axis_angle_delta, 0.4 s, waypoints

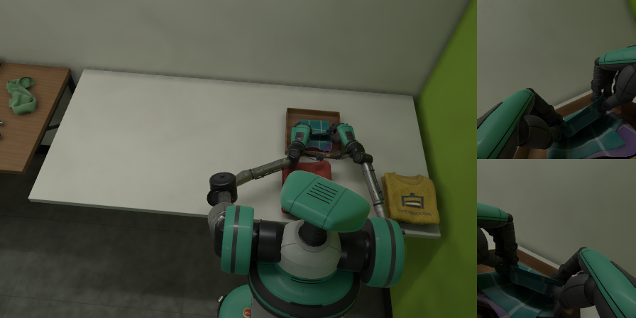R 712 -147 855, 54 43 -73, 77 12 63, 0, tips 15 41 124, 21 51 126, 6 50 126, -12 47 122, -28 49 109. L 696 -56 857, 61 -32 -73, -77 0 -64, 0, tips 12 -45 123, 22 -51 126, 2 -50 127, -12 -46 121, -27 -88 110. Base. Camera -442 185 2262, 57 3 -82, 8 -100 2

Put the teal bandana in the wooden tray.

right position: -0.5 0.0 -0.3; rotation: 0.44 0.27 0.86 0.1; thumb: 0.6 4.0 -2.3; index: -0.3 -2.5 -1.2; middle: -0.1 -1.4 -0.8; little: 0.0 0.1 0.0
left position: -0.5 0.0 -0.3; rotation: -0.13 0.98 -0.11 0.1; thumb: 0.8 -3.6 -2.1; index: -0.4 2.6 -1.3; middle: 0.3 1.5 -0.8; ring: 0.0 0.0 0.0; little: 0.0 0.0 0.0
base: 0.0 0.0 0.0
